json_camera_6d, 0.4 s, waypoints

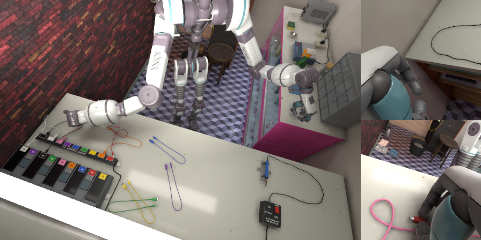R -568 -1 1245, -14 44 89, 57 -69 44, 2, tips 23 39 132, 27 68 136, 9 56 79. L 714 -23 1094, -4 50 87, -54 -74 40, 2, tips 24 -42 133, 27 -75 135, 9 -54 93. Base. Camera 1102, 5 -50 -86
{"right": {"position": [-0.568, -0.001, 1.245], "rotation": [-0.806, -0.571, 0.154, 0.574, -0.691, 0.439], "gripper": 0.002, "thumb": [0.023, 0.039, 0.132], "index": [0.027, 0.068, 0.136], "middle": [0.009, 0.056, 0.079]}, "left": {"position": [0.714, -0.023, 1.094], "rotation": [-0.840, 0.454, -0.297, -0.541, -0.738, 0.404], "gripper": 0.002, "thumb": [0.024, -0.042, 0.133], "index": [0.027, -0.075, 0.135], "middle": [0.009, -0.054, 0.093]}, "base": [0.000, 0.000, 0.000]}

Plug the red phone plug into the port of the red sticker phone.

{"right": {"position": [-0.568, -0.002, 1.242], "rotation": [-0.807, -0.571, 0.154, 0.573, -0.692, 0.439], "gripper": 0.015, "thumb": [0.025, 0.032, 0.134], "index": [0.026, 0.079, 0.136], "middle": [0.009, 0.055, 0.091]}, "left": {"position": [0.714, -0.022, 1.094], "rotation": [-0.840, 0.454, -0.296, -0.541, -0.738, 0.404], "gripper": 0.003, "thumb": [0.024, -0.042, 0.133], "index": [0.026, -0.075, 0.135], "middle": [0.009, -0.054, 0.093]}, "base": [0.000, 0.000, 0.000]}
